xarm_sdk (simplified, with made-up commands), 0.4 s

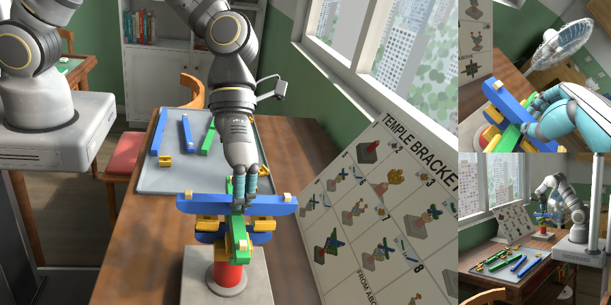R 464 -330 210, 2 1 -100, 4 -100 -1, 12, tips 13 27 104, 19 52 105, 5 51 105. Base. Camera 398 -684 493, 11 85 -51, 99 -7 10
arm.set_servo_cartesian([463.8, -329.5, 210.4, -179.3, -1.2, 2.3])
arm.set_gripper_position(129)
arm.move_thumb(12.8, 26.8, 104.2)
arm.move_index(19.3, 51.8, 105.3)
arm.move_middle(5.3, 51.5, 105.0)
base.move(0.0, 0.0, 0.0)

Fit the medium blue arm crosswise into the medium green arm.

arm.set_servo_cartesian([463.7, -329.2, 198.9, -179.3, -1.2, 2.3])
arm.set_gripper_position(1)
arm.move_thumb(14.3, 50.7, 94.3)
arm.move_index(17.9, 40.3, 101.1)
arm.move_middle(4.6, 40.1, 99.7)
